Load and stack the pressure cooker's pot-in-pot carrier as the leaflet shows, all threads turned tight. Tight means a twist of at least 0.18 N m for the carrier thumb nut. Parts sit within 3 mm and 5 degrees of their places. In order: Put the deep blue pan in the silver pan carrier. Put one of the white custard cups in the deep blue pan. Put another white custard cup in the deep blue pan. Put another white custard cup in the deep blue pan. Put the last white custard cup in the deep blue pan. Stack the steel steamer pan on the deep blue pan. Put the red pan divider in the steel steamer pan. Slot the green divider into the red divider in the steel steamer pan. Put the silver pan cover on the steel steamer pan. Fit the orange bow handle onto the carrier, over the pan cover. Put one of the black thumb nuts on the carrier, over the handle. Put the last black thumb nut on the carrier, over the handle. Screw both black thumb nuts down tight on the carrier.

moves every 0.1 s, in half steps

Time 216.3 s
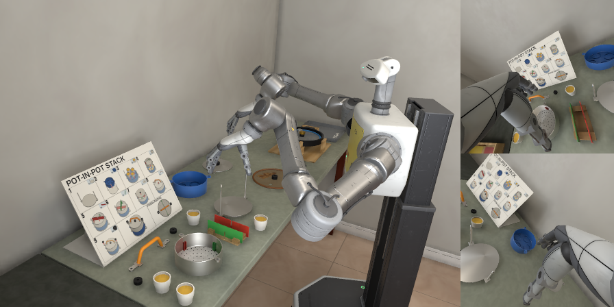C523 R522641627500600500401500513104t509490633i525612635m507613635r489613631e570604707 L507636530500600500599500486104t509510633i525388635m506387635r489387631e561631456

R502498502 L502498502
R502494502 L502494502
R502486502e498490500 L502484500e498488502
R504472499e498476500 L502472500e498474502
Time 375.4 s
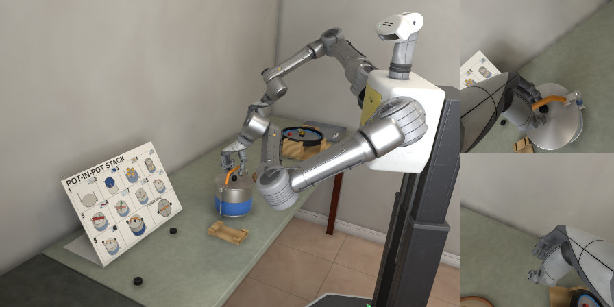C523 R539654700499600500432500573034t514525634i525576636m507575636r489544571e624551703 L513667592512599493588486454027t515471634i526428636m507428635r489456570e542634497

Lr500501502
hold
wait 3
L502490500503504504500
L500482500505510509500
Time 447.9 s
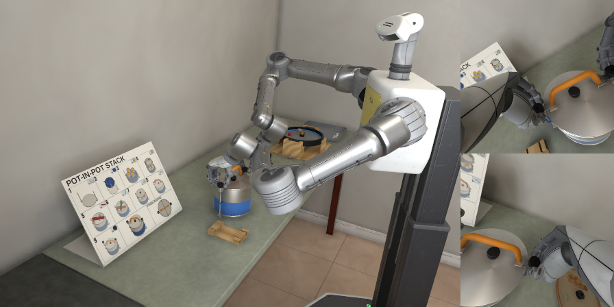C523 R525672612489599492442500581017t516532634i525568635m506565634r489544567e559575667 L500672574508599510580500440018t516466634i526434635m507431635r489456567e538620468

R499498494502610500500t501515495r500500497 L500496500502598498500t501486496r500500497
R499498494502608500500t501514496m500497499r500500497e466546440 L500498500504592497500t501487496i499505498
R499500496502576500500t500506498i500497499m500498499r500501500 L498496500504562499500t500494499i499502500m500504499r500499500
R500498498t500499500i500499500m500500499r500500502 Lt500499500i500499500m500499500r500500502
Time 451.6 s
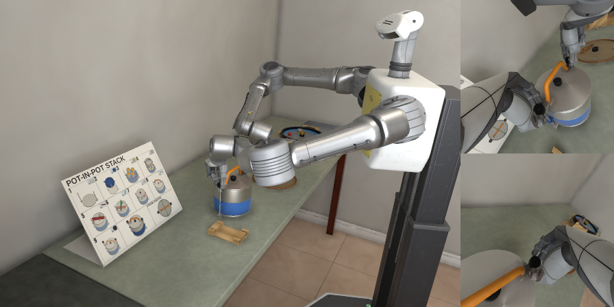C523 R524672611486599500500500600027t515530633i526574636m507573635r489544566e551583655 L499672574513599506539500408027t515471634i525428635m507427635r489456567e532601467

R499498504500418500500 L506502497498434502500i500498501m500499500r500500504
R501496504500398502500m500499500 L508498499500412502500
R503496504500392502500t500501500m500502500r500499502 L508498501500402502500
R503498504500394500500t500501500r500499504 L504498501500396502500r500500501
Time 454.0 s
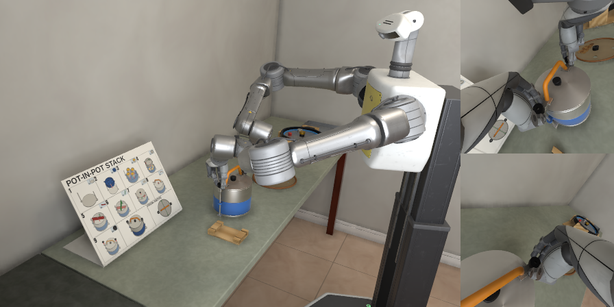C523 R524672612486599501500499600021t515530635i526568635m506566634r489544567e552584656 L499672574512599505538500408021t515469634i526432635m507430634r489456566e532600468

R500498498t500499500i500502500m500502500 Lt500500499i500498500m500498500
Rt499495500i500505500m500506500 Lt500502500i500497500m500497500
Rt499494500i500506500m500508500r500500502 Lm500499500
Rt499493500r500500503
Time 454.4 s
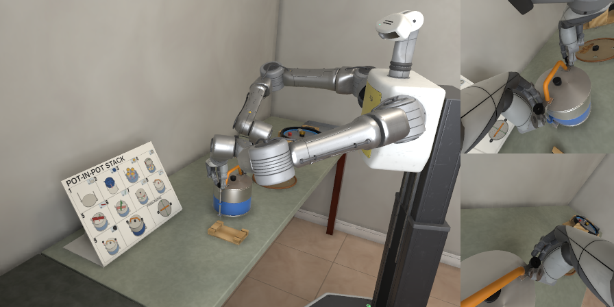C523 R524672612486599501500499600027t515529634i526572635m506572635r489544568e552584656 L499672574512599505538500408026t515470633i526429635m507427634r489456566e532600468

R502498500500490500500m500502501r500500503 L504500499500490500500
R500500500500448500500t499494500i499500500r500500502 L504500497500456498500e517554492
R502500500500408498500 L505500495500422498500
R502498502500392500500t500501500e529444549 L506498497500404500500i500498500m500499500r500501502
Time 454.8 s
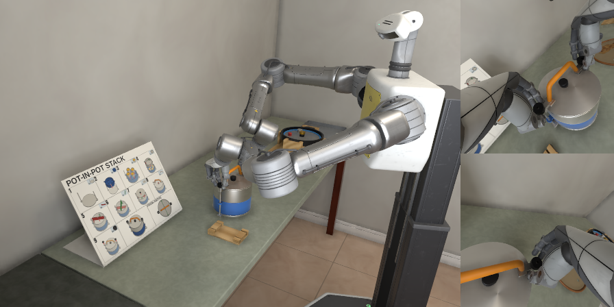C523 R523672611487599496465500594035t514523634i526574635m506574636r489544571e554579660 L499672574512599508564499423026t515471633i526428635m507428634r489456566e536610466

R503496506500390500500t501504500 L506498499500396502500t500501501m500499501r500501504
R503496506500392500500 L504500503500392502500t500502501
R501498504498396500500 L503500504498390502500m500499501r500500503
R501498504498400500500e551450552 L504500501498386502500e513560609
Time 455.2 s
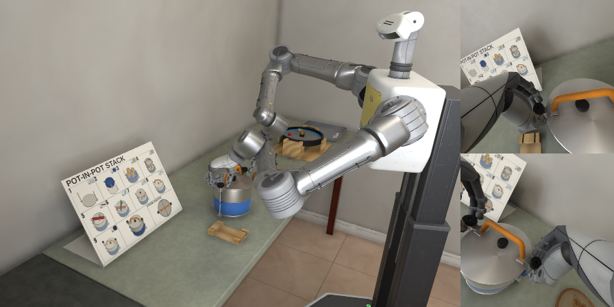C523 R523672611495599488408500540031t515527634i525574635m506574636r489544571e564568673 L499672574502599515600499491029t515472634i526426635m507426635r489457570e541628477

R501496504498412500500t500501500i500498500m500497500 L506500501498394502500t500498500m500502500
R502496500498448500500t501504500i500494500m500494500 L506498501496436503500t501494500i500504501m500506500r500500501
Rt501508500i500491500m500491500 Li500507501m500509500
Rt502510501i500501500m500494500 L499498496498498500500t500499500i500510500m500500499
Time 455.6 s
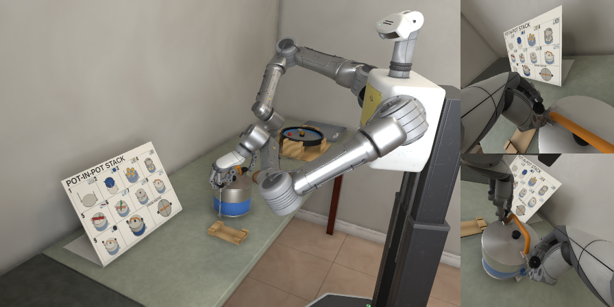C523 R524672612500599486400500500022t515531634i525569636m506568636r489544571e569561678 L500672574494599513592500540027t515472635i526430636m507429636r489457571e543635491

R502498498500510500500t501506501m500494500 L499498496500512500500t501495498i500501499m500502498
R504500497500544500500t500503499i500496499m500498499 L500500498500552500500t501489497i499501498m500504498r500499498e487472445
R504500497500578500500t501508496i499491498m500495497r500500498 L500500498500592500500t502484496i499503498m500507498r500500497
R503500494500596500500t501515495i499488498m500493496r500500497e449552448 L497498496500610500500t501485496i499506498m500508497r500500497
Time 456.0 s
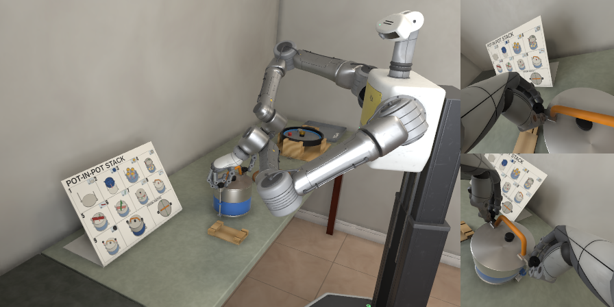C523 R524672612496599486404500529019t515532635i526568635m506565635r489544570e566566676 L500673575499599513600500505019t516467633i526432635m507431635r489456570e541630481

R503500492502602500500t501516495i499492498r500500497 L497496496502612500500t501487497r500500497
R501498494502606500500t501517495i499492498r500500497 L498496498502608500500t501487497m500506498r500500497e481422432
R501498494502612500500t501516495r500500497 L500496500502604498500t501487496r500500497
R499498494502612500500t501516495r500500497 L500498502502600498500t500487496r500500497
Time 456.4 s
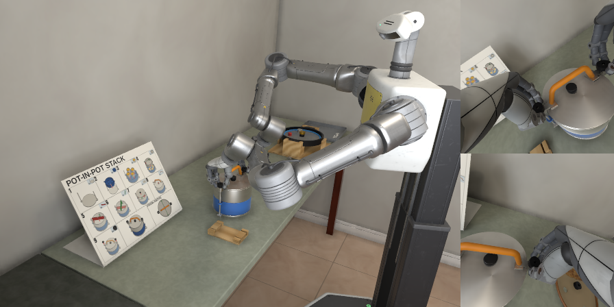C523 R524672612488599493453500588018t515532634i526566635m507565635r489544566e556577663 L499673574509599508573499432018t516466634i526432635m506432634r489456566e537614467

R499500496502604500500t501512497i499495499m500496499 L500496502504588497500t500491497i499504499m500504499
R502500498502566500500t500504499i500499500m500497499r500500501 L500494502504554499500t500497500i500502500m500501500r500500501
R502498500500524502500t500499500i500501500m500498499r500500502 Lt500501500i500501500m500499500
R502498500500506502500t500499500i500501500m500499499 Li500499500
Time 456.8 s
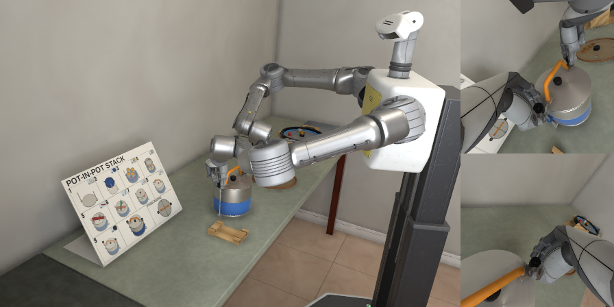C523 R524672611486599500500500600019t515531634i526566636m507567635r489544566e552585657 L499672574513599505539500408020t516468634i526431635m506432635r489456565e532601467

Rt500499500i500502500 Lm500499500
Rt500499500i500502500m500500499 Lt500500499i500498500m500499500
Rt499497500i500504500m500502500 Lt500502500i500497500m500497500
Rt499494500i500506500m500507500r500500502 Li500498500m501497500
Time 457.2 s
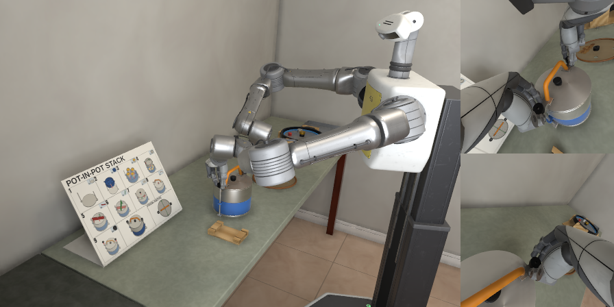C523 R524672611486599501501500600022t515530634i526569636m507568635r489544567e552585657 L499672574513599506539500408024t515469634i526429635m506429635r489456566e532601468

Rm500508500r500500503 Lm500498500
Rt499493500i499503500m500505500r500500503 Lt500502500m500499500r500500502
R500500498500486500500m500501500r500500503 L502500498500488500500i500499500m500499500r500500503
R500504498500448500500t499493501 L504504497500460500500t500502500i500498500r500500504
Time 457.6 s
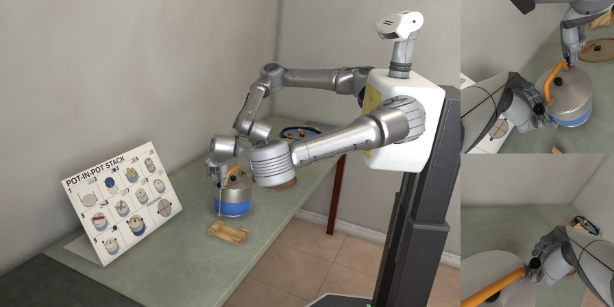C523 R523672612486599500497500600030t515528633i526574636m507575635r489543570e552584657 L499672574513599506542500409027t515471634i525428635m506427635r489457568e533602467

R502506500500418500500 L504506497500434500500r500500503
R504504499500408500500 L504504499500420502500m500499501r500500502
R504498501500408500500t500502500e528450545 L504500499500416502500
R503498504500408500500t501503500 L504498501500414502500r500500501
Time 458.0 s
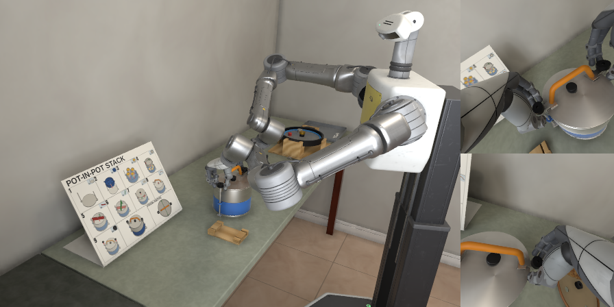C523 R523673611489599492438500578035t514523634i525574636m507574635r489544571e557575665 L499673574508599512583500444030t515472634i525426635m507426635r489457571e538618467

R501498506500412500500t501504500 L504498501500410502500e514560557
R503498504498416500500 L504500501498406500500
R502498502498430500500t501503500i500496500m500498500 L504498501498420500500t500498501i500501501m500503500
R502498502500462500500t501506500i500493500m500494500 L504498499498456502500t501495501i500505501m500507500
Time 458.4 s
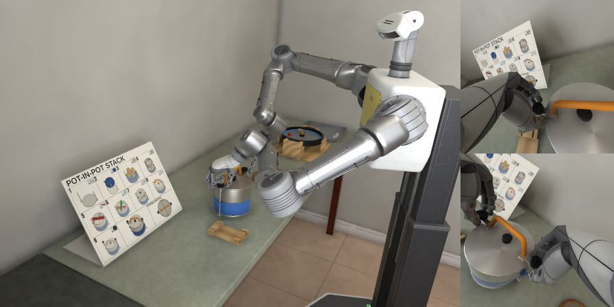C523 R523673612496599487404500529030t515527634i525573636m507574635r489544571e565567675 L499673574500599515600499505029t515472634i525426635m507426636r489457571e541630480

Rt501508500i500490500m500491500 L502498498498488502500t501492500i500508500m500510499
Rt502510500i500494500m500490500 L501500496t501495500m500506500
Rt500499499i500499499m500495500 Lt500499500i500506500m500500499
Rt501505498i500495498m500499499 Lt501495498i500502499m500503498
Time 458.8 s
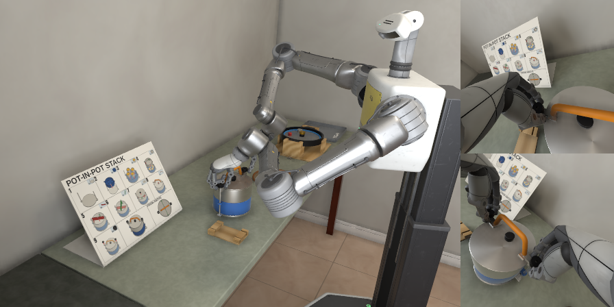C523 R523673612497599487403500524020t515530635i526567636m507566636r489544571e566566676 L499673574498599514600500510020t515468635i526433636m507432636r489457571e542631482

R502498498498502500500t502518495i499489497m499494497r500500498 L504500497500502500500t502482494i499508497m500509496r500500498
Rt503530490i498484495m499489494r500500497 Lt503475491i498511496m499513495r500500497
R504496497500514500500t504535487i497482494m499486494r500500497 L502498498500516500500t502477492r500500497
R504496497502546500500t504534486i496482493r500500497 L500498498500554500500t502478492r500500497e490466453
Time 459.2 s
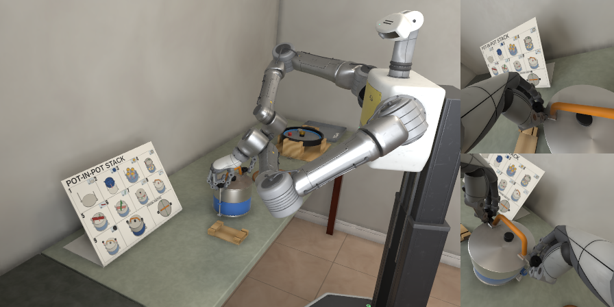C523 R524673612496599486404500529016t516533634i527566636m506564634r489544568e566567676 L499673574499599514600500505016t516466634i526433635m506433635r489456569e541630480

R501496496502576500500t504533487r500500497e457536451 L498496498500584500500t502477492i498512496m500512495r500500497
R501496494502590500500t504532487m500487493r500500497 L497496496502596500500t502474490i497514495m500513494r500500497
R499496496502598502500t504532487r500500497 L497496494502596500500t502473489i497515494m501516492r500500497
R500496498502602502500t503532487m499488494r500501497 L497496496502594500500t502473489i497516494m500517492r500499497e474412469
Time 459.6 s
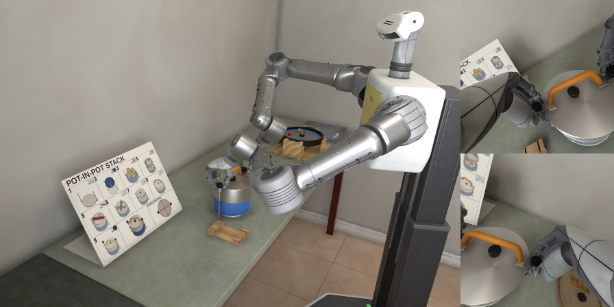C523 R524673611489599491439500579015t516532634i526564635m507564635r489544565e557576665 L499674574508599511582499443014t516463633i525434635m506433636r489456565e538618468

R502496500500588500500t502520494i498490497m499493497r500500499 L498494498502578502500t501483494i499510497m500510495r500500499
R502494500500548500500t500503499i500499500m500500501r500500501 L500494500502544502500t500497499i501502500m499501499r500500501
Rt500498500i500501500m501505502r500499502 Lt500500499i501501500m500499499r500501502
Li500501500
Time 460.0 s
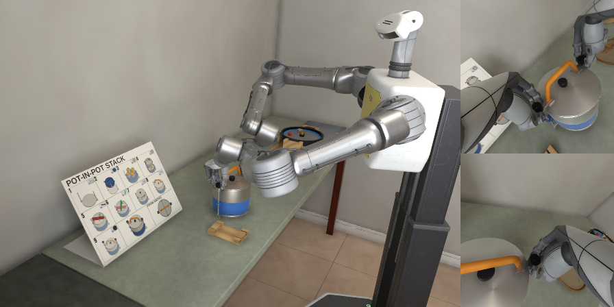C523 R524674611488599497474500597015t516534634i527567636m507562634r489544565e554582660 L498673574511599508557500418018t516466634i525431636m505432636r489456565e535607466

Rt499497500i499500499m500504500r500500501 L508496501500500500500t500499500i500501500m500499500r500500501
Rt499497500i499500499 Lt500499500i500500499m500499500
Rt499494500i499503499m500505500 Lt500502500i501497499m500497499
Rt498490500i499508499m500508500r500500502 Lt499506500i501495500m501494499r500500502
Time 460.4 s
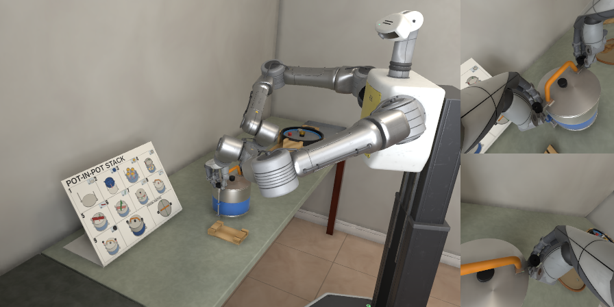C523 R524674612487599497474500597020t516532634i526569636m507567635r489544565e553582659 L499673574511599508558500418021t516467634i525430635m505429636r489457566e535607466

Rm500507501r500500504 Lt499507500i501494500r500500504
Rt499494501i500504500r500500504 Lt499504500m502497499r500500504
Rt500502500i500500501r500500503 Lt500501501i501494501m501500500r500500503
Ri500499500m500501500r500500502 Lm501501500r500500502
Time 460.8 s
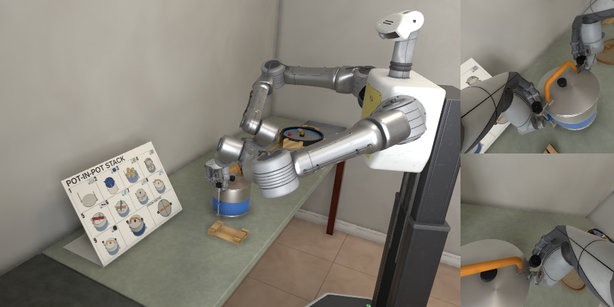C523 R524673611487599497474500597034t514524634i526575635m507573635r489543570e553582659 L499673574511599508557500418031t515473634i525427634m507424635r489457570e535607465

L501500504500502500500t500501500i501494501
Rt500502500i500499500r500500501 L497500504500504500500t500501500i501493501
R500500502500484500500 L495500505498490500500t500501500i501494501m500501500
R497500504500452502500 L498500502498458500500t500499500i500501500
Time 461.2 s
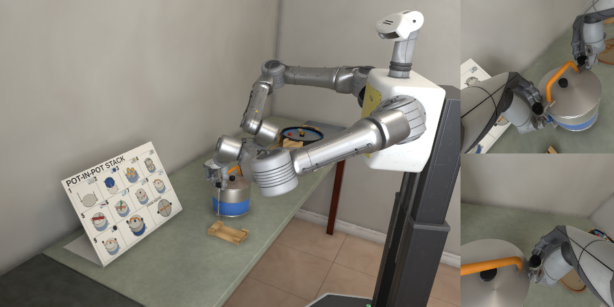C523 R523673611487599496470500595031t515527634i526574636m507574635r489543571e554581660 L498673574511599508559500419034t515473634i526421636m507425635r489457571e534607467

R497498504500426502500 L504500499500432500500t500499500i500504500
R500498502500414500500 L506498499500418502500i500505500
R502500502500414500500e535456548 L506498499500414502500e516564542
R501498504500416502500 L504498501500412502500
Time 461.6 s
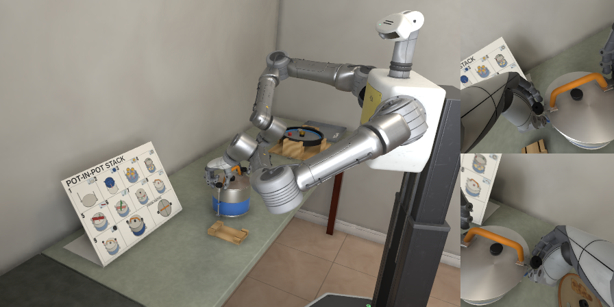C523 R523673611491599490422500563031t515527634i526574636m507574635r489543571e560573669 L498673574506599513593500463031t515473634i526426636m507426635r489457571e539622471

R502498502500432500500t500502500i500496500m500497500 L502498502500428502500t500497500i500503500m500503500
R502496502498466500500t501506500i500493500m500493500 L504498501498462500500t501494500i500506500m500507500
R502498500t501509500i500490500m500490500 Lt501491500i499509500m500509500
Ri500494500m500495500 Lt501491500i499506500m500501500
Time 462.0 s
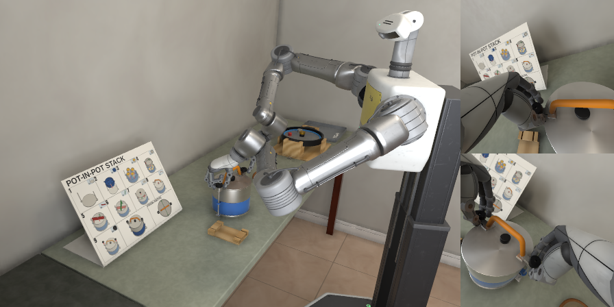C523 R523673612494599487407500537021t515530634i526568636m507568636r489543571e564569674 L498673575501599514600500495020t516467634i526432636m507430636r489457571e540628478

Rt500498500i500499500m500495500 L501500496500502500500t500501500i500506500m500499499
R502498498500502500500t501511497i499493498m500496498r500500499 Lt501491497i499505498m500507497r500500499
Rt502523492i498487495m499491495r500500497 Lt502479492i498511496m499515495r500500497
Rt504534487i497482493m499487493 L502498498500502502500t503468487i497515494m499519493
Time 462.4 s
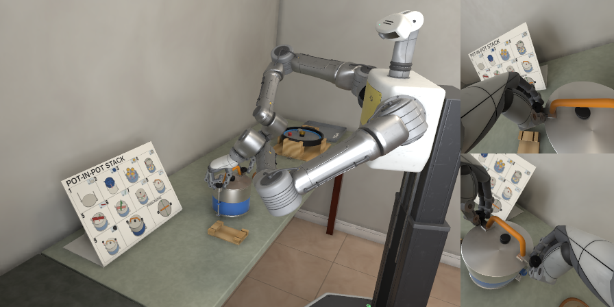C523 R523674612494599487407500538017t515532634i526566636m507564635r489543570e564569674 L498673575502599514600499494017t516466634i526435636m507431635r489457570e540627478

R502496498500520500500t504533487r500500497 L502498498500522502500t503469487m499517493r500500497
R501496496500560500500t504533487r500500497 L499498496500564500500t503469487i497515494m499517492r500500497e490458453
R501496496502592500500t503532487i496483494r500500497 L497498496500596500500t503471488r500500497
R501496496502608500500t503532487r500500497e450550430 L493496495500606500500t502473489m500518491r500500497e475412451
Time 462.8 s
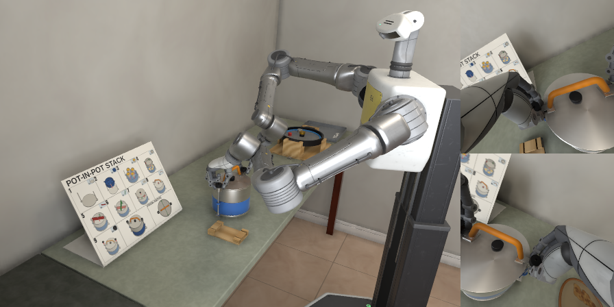C523 R523674611490599489428500570013t516534634i527565635m507561633r489544566e559575668 L499674575507599511589499455011t517462633i524437634m506432636r489457566e538620470

R502496498502592500500t501517495i497490497m500495498r500500499 L495496495502586502500t501485495i500507498m500510496r500500499
R500494500502548500500t499498501i501499500m500505503r500500502 L497496496502546502500t500498499i501500501m500500499r500500502
Rt499495501i501501500m500507503 Lt500499499i501500500m499499499
Rm500507502 L504496501500504502500t500498499i501501500m500499499
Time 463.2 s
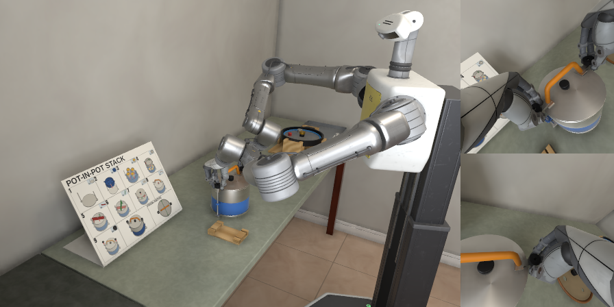C523 R523674612487599495462500593014t516533634i527566636m507560633r489543567e554580661 L498674574511599509566499425018t516466634i524434635m506430637r489457566e535610467

Rt500498500i500501500 Lt500498499i501500499m500500499
Ri500501499m500503500 Lt500499500i501500500m500500499
Rt500497499i500504499m500505500 Lt500501499i500497499m500496499
Rt499494500i499508499m501511501r500500502 Lt499505500i500493500m500495499r500500502
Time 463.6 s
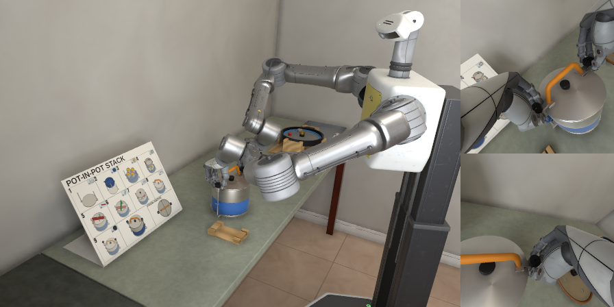C523 R523673612487599495462500593020t515530634i528569635m507565634r489544567e554580661 L498673575510599509565500424021t516467634i525432635m506428636r489457567e535610466

Rt499493500i498507500m500510502r500500503 L502498500500500500500t499507500i500492500r500500503
Rt499496500i498503500m500506501r500500503 Li501495501m501499500r500500503
Rt500501500r500500502 Lt500502500i500499500r500500502
R502500500500480500500i500499500 L502498500500482500500i500501500
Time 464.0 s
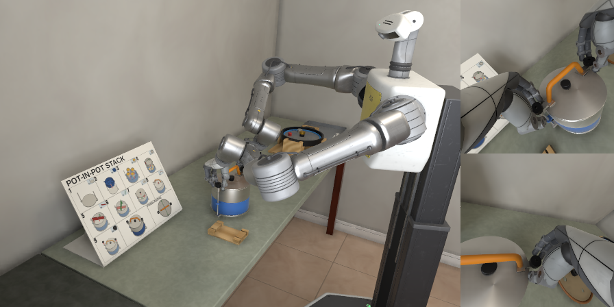C523 R522673611487599495462500593034t514525634i526575635m507574635r489543570e554580661 L498673574510599509566500424033t515474634i526425635m507425635r489457570e535610466

R498500500500436500500i500499500r500500501 L502500498500442500500t500499501m500501500r500500501
R498500502500404500500t500502500 L502500498500408500500e521574534
R503500504500394500500 L504498499500392502500
R503498504500414500500t500502500i500498500m500497500 L504498501500410502500t500498500i500502500m500503500
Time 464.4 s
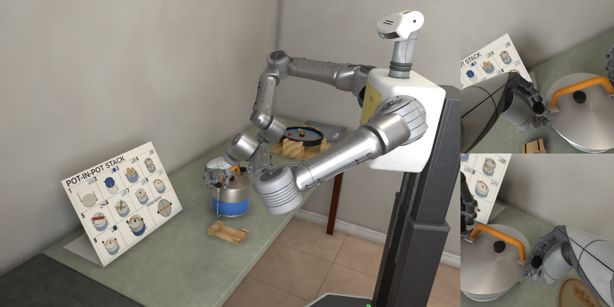C523 R522674611492599489417500555031t515527634i526574635m507574635r489543571e561572670 L497673574504599514596500473031t515473634i525426635m507426635r489457571e539623473

R503496504500456500500t501505500i500494500m500494500 L504498501500454502500t501495500i500506500m500506500
Rt501508500i500491500m500491500 L500500498498486500500t501492500i500509500m500509500
Rt502510500i500490500m500490500 Lt502490500i500510500m500501500
R501498496t500498500i500501500m500495500 Lt500494498i500501499m500503498
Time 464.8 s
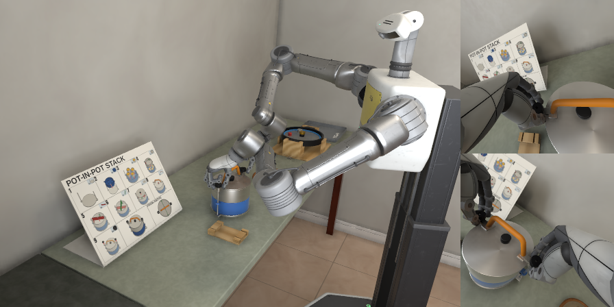C523 R522673612495599488407500538019t515532635i526568636m507566636r489543571e564569674 L497673575501599514600500493020t515468635i526433636m507431636r489457571e540627478

Rt500505499i499497499m500499499 L504500497500502502500t502482493i499505497m499508495r500500497
R502500498500502500500t502518494i498491497m500493496r500500498 Lt503471487i498511495m499515493
Rt503530489i498484495m499488494r500500497 L501498496500502500500t502477491i498510496m499512495r500500497
R501498496500520500500t503529489m499488494r500500497 L499496496500520500500t501480492i498508497r500500497e492480485
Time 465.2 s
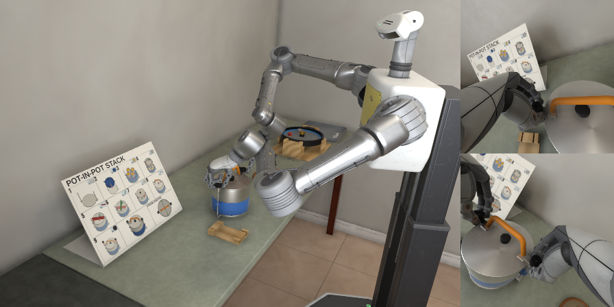C523 R522674612495599488408500539017t516533634i526567635m507565635r489544569e564569674 L498674575501599514600500492016t516464633i526433634m506431635r489457568e540628477

R501498496500556500500t503531488i497483494m499487494r500500497 L497496496500560500500t501478491i498510496m500513494r500500497
R501496494500588500500t504533486i496483493r500500497e456544445 L497496496500592500500t502474490i498512496m500514494r500500497
R501496494500604500500t504534486i496483494m499487494r500500497 L495496495500602500500t502473489m500515493r500499497
R503494496502588500500t502519494i498492498m500492497r500500499 L498492498502584502500t501486496i499508498m500506498r500500499e476420475
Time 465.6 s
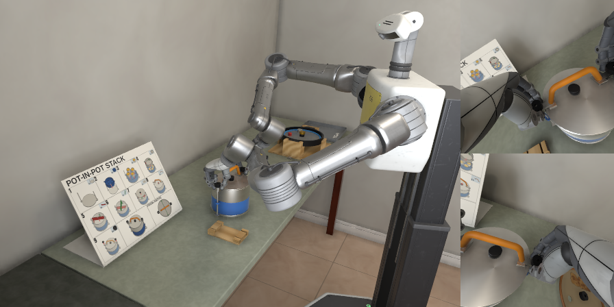C523 R522674611489599491443501582012t516535634i525564635m506563634r489544566e557578665 L497675574509599510580499440012t517462632i524431635m506436633r489456564e537616468

R504492499502548500500t500501500i501501500m501500500r500500502 L502488502504544501500t500501500i501502500m500497502r500500501
Rt500497501i501500500m501503501 Lt500503500i501501500m500494502r500501502
R500492500500502502500i500500499m500503500 Lm500494501
Rt500497500i499500500m499502500 L509490505502502500500t500501499i501500499r500500501
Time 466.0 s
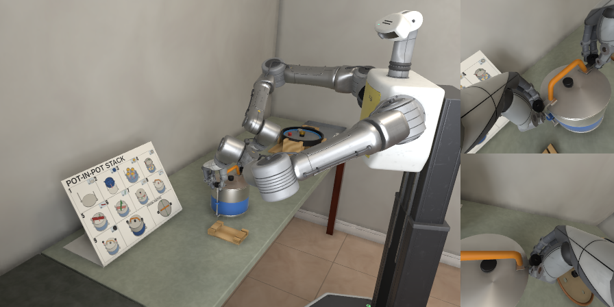C523 R522674612488599495460500592016t516534634i527568636m507564635r489544567e555581661 L496674573510599509568500426018t516466633i524431635m506432635r489457565e536610466

Rt500497500i499501500m500502500 L509490505t500501500i501499499m500497500
Rt499494500i500504500m500505500 Lt500503500i502498499m500497500
Rt499491500i500507499m500508500r500500502
Rt498490500i500505499r500500503 Lt500501500i502499500
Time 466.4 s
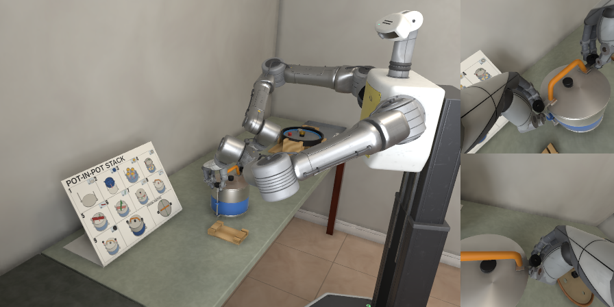C523 R522674612488599495460499592023t515532634i526572635m507569634r489544568e555580661 L496674573510599508568499427024t516468633i524428634m506428634r489457566e536610466

Rt498490500i499502500m500505501 Li502499500
R499496494498480500500t498490501r500500502 L509490509502484500500
R495494493498438500500 L512488513504448501500i503500500
R493492495498408500500t498491501 L512488513504416501500
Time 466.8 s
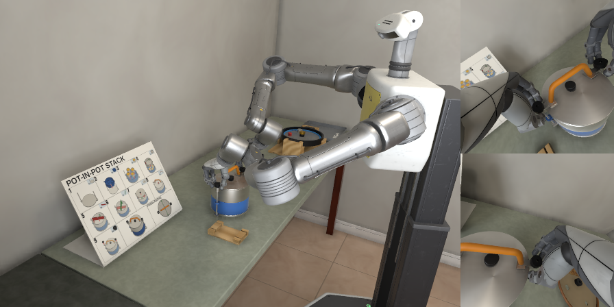C523 R521673611489599492442500582035t514523634i525574635m506574635r489543571e556577664 L497673574509599511579500439024t516468633i526427634m506428635r489457566e537615468

R498494502498398500500t500501500 L507492505502398502500t500502500i500501500r500500501e516576560
R501496504498416500500t501505500i500497500m500497500e543458551 L504496503500412502500t500502501i499500501m500499500r500500505e511556565
R503498504498456500500t501509500i500493500m500493500 L504498503500454502500t500498501i499503501r500500505
Rt502511500i500490500m500490500 Lt501494502i499506501
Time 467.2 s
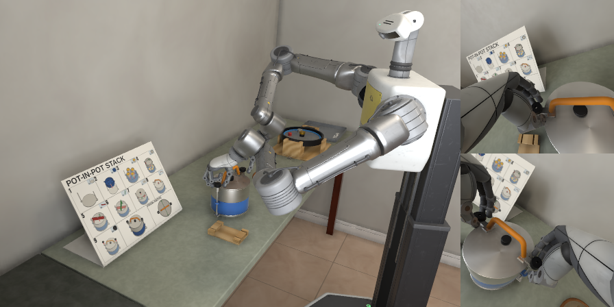C523 R521673611495599487408500538029t514526634i525571636m506571635r489543571e564569674 L497672576501599515600501492026t515469633i526428635m507425635r489457570e540627477

Rt502511500i500495500m500495500 Lt501492501i500509500m500499500
R501496496500502502500t501505501i500495500m500495500 Lt500500499i500500499m500501500
R502498498t500505498i500497499m500496498 Lt500493496i499503498m500506498r500500498
R502498498500502500500t501517494i499491497m500490495r500500497 L502498498500502500500t501487494i498506497m500509497r500500497
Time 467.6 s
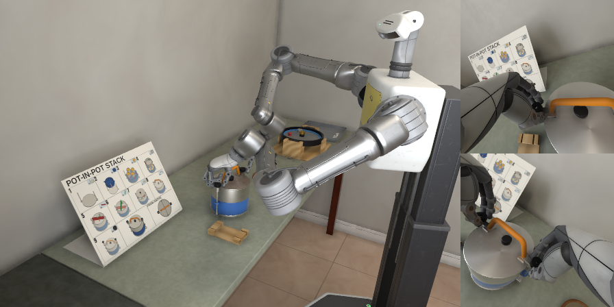C523 R521673611494599487408500538019t515530635i526565636m507566636r489543571e564569674 L497673575500599515600501492019t516464633i526431635m507426635r489457571e540627478

Rt503529488i497486494m499485492 L502498498t501486495i498508498m500509497r500500497
R502498498500520500500t503533487i497485494m499484492r500500497 L502496498500520500500t501484494i499508497m500510497r500500497
R503496496500556500500t504533487i497484494m499483492r500500497 L500496498500560500500t501484494m500509497r500500497e490460455
R503496496500588500500t503533487r500500497 L500498498500592500500t501482494i499510497m500511497r500500497
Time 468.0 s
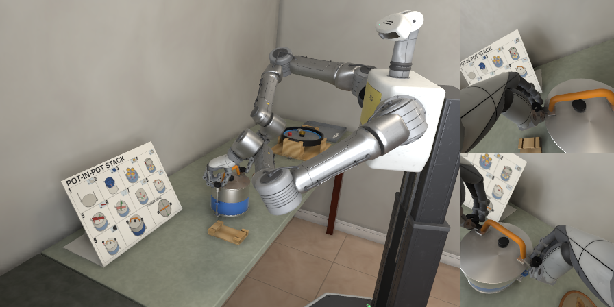C523 R521673611493599487416501555016t516532634i526564635m506565635r489544567e561572671 L497673576503599514596501472016t517462632i525434634m506428634r489456566e539623473

R501496494502604500500t503533487r500500497e451552436 L499498496502602500500t501479492i498510497m500512496r500499497
R504496497502588500500t501518494i498493497m500489495r500500499 L497496494502582500500t500489496i499503499m500507498r500500499
R504496499502546500500t500501499i500502500m500498499r500500502 L495494495502542500500t500501500i501497501m500501500r500500502
Rt500499500i500504501m500500499 Lt500502500i501497500m500500499
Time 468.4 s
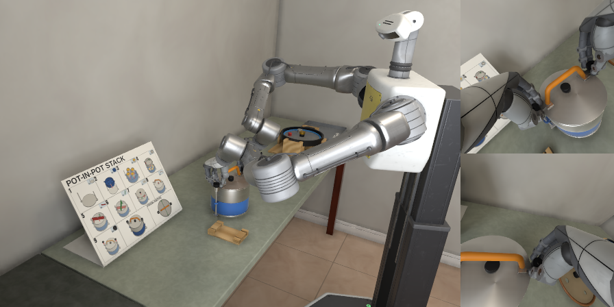C523 R521673610487599494460501592017t515530634i525561634m506566636r489543566e555581661 L497673575510599510567501426014t517462632i525436634m506427635r489456565e535610467

Rm500501500 Lt500502500i501496500m500500499
Rt500502500i500503501m500501500 Lt500501500i500497500m500500499
Rt500502499i500502500m500502500 Lt500501500m500499500
Rt500499499i500505500m500505500 Li500499501
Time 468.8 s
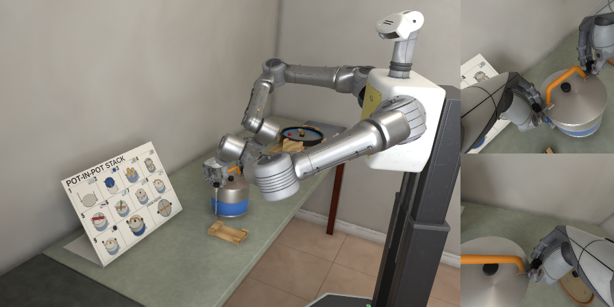C523 R521673610487599494461500592023t515527634i526565635m506567636r489544567e554580661 L497672575511599510567501425020t516465633i525432634m506425634r489456566e535610467

Rt500498499i500508500m500507500r500500502 Li500499500
Ri500508500r500500503
Rt500499500r500500503 Lm500501500
R506500497500502500500i500503500m500502500 L502494500t500501500i500499500
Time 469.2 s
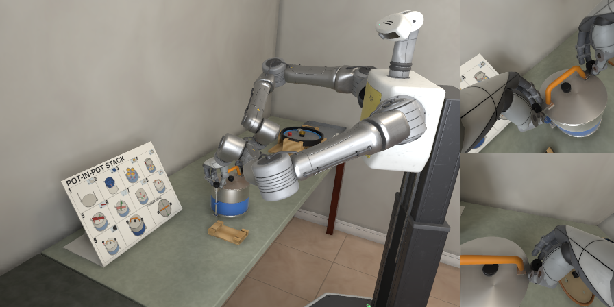C523 R521673611487599494460500592033t514525634i526574635m506574636r489543570e554580661 L497672575511599510567501425021t516465633i526431634m506425634r489456566e535610467

R511500494502510502500r500500501 L502482500m500502500
R511500494502512502500t500501500 L500474500500504500500m500501500
Rt500502500 L494474497498510500500
R504500499500502500500 L491486495498510500500t500502500i500498500r500500501
